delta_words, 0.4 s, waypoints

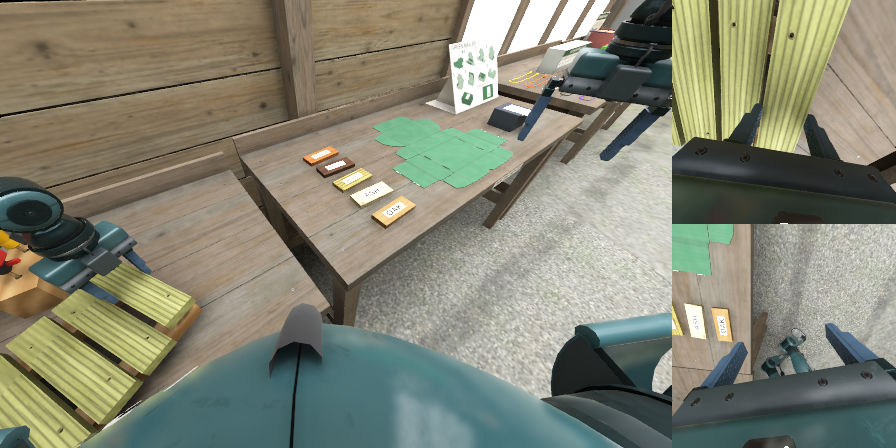R 392 186 364, -1 100 1, 84 1 -54, 110. L -415 407 217, 0 100 0, 39 0 92, 58. Base. Camera 502, 0 73 68, 100 0 0

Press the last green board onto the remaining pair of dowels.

R right 0 L down 23 tipaway 0 close 15 B500500500
